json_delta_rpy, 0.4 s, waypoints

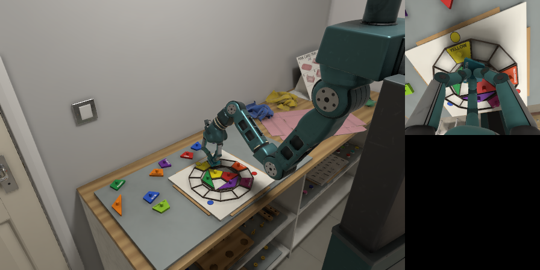R 515 128 94, 5 6 -100, -56 -82 -8, 7, tips 0 -11 152, 10 6 152, -11 6 152. Base. Camera -357 595 785, 78 -37 -51, -45 -89 -4

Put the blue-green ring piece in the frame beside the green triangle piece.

{"arm": {"position": {"x": -73.1, "y": 86.1, "z": -6.5}, "rotation": {"roll": 0.1, "pitch": 0.5, "yaw": 18.3}, "grip": 0.00, "thumb": {"thumb_x": 0.0, "thumb_y": 11.9, "thumb_z": -6.7}, "index": {"index_x": -16.2, "index_y": -9.5, "index_z": -10.8}, "middle": {"middle_x": 16.3, "middle_y": -9.6, "middle_z": -10.2}}, "base": {"forward": 0.6, "left": 0.0, "turn_left": 0.0}}
